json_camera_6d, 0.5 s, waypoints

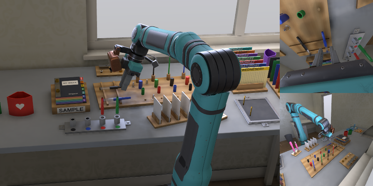R -66 -30 1876, -38 84 39, 26 50 -83, 23. Camera 1047, 3 -85 -52
{"arm": {"position": [-0.066, -0.030, 1.876], "rotation": [0.887, 0.210, 0.410, 0.264, 0.498, -0.826], "gripper": 0.023}}

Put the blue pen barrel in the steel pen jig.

{"arm": {"position": [-0.069, 0.014, 1.905], "rotation": [0.869, 0.278, 0.409, 0.221, 0.522, -0.824], "gripper": 0.023}}
